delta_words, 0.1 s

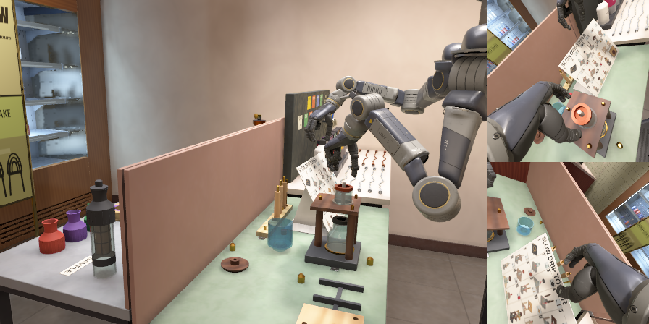R 308 218 1507, 0 100 0, -96 0 -30, 47, tips 15 16 125, 24 78 126, 6 79 126, -10 40 66, -22 39 59. L 314 265 1148, 12 99 7, 48 1 -88, 69, tips 16 -5 124, 24 -89 126, 7 -89 125, -10 -41 59, -22 -39 53. Base. Camera 559, 0 21 98, 100 -1 0

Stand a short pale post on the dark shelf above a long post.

R left 44 down 23 away 2 cw 1 open 1t500500500i500500500m500500500r500500500l500500500 L left 18 up 20 near 35 tipnear 1 tipleft 1 open 3t500501500i500499500m500499500r500501505l501500503 B500500500
